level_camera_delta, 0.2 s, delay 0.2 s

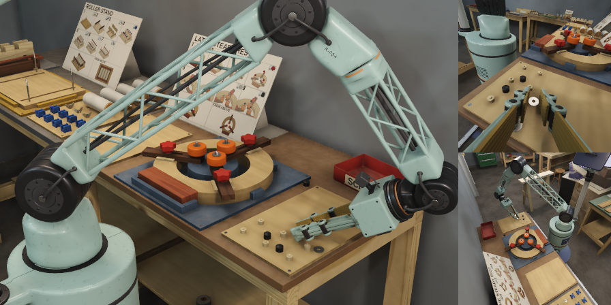R 174 801 1265, -74 54 40, 47 0 88, 24. Camera 827, 0 43 90, 100 1 0

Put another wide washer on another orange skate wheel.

R501475500500500499498
